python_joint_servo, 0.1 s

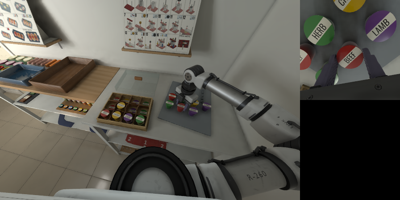R joints 83 99 -87 120 99 -88 89, 626 -162 57, 0 -1 -100, -79 -61 0, 48. Torso joints 606. Base. Camera 248 5 534, 65 4 -76, 6 -100 0
arm.servo_j([1.453, 1.736, -1.516, 2.092, 1.736, -1.539, 1.557])
arm.gripper.move(0.048)
torso.move(0.606)
base.move(0.000, 0.000, 0.000)

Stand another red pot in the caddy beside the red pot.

arm.servo_j([1.448, 1.767, -1.453, 2.083, 1.794, -1.579, 1.563])
arm.gripper.move(0.046)
